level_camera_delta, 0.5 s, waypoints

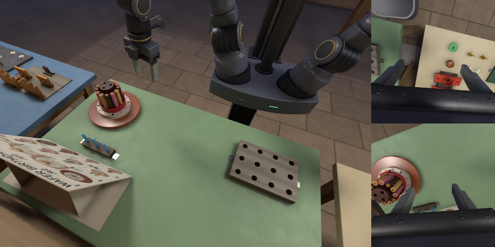R -129 395 539, -1 100 0, 81 1 -59, 72. L 715 396 292, 0 100 0, 96 0 -28, 110. Base. Camera 659, 2 78 62, 100 -3 0

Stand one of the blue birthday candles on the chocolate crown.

R497501502500500500500 L497498502500500500500 B483396500
